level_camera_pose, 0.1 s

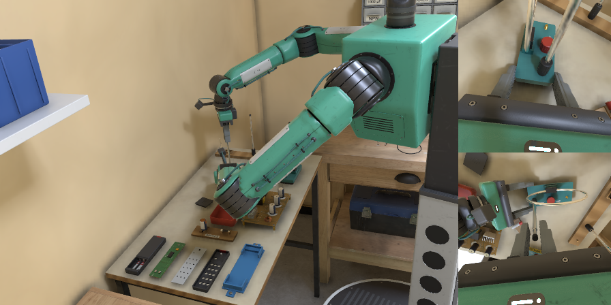R -82 693 1501, 0 100 1, -14 -1 99, 17. L -92 866 1490, -5 57 82, 100 0 7, 58. Base. Camera 887, -5 45 89, 99 11 0
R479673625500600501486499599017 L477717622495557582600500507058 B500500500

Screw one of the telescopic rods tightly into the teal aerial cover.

R480673625499600501439499579017 L477717622494557582600500507052
